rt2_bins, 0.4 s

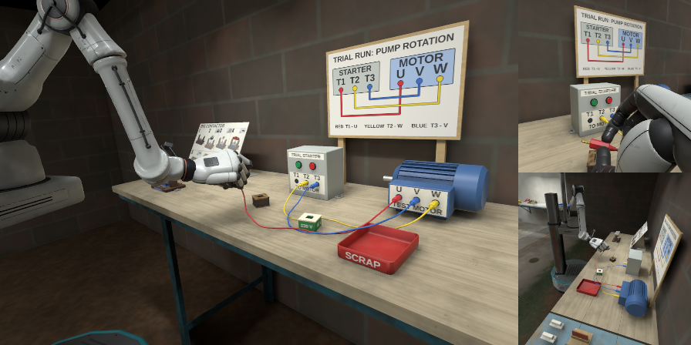R 453 -496 879, 74 -5 -67, 33 -84 43, 0, tips 25 51 154, 26 80 156, 9 64 89, -14 61 79, -32 59 72. Base. Camera -342 -950 1111, 88 42 -22, 42 -91 -8

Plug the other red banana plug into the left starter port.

0 144 103 126 110 138 74 255 128 128 128 128 128 128 128 128 128 128 128 128 128 128 128 128 128 128
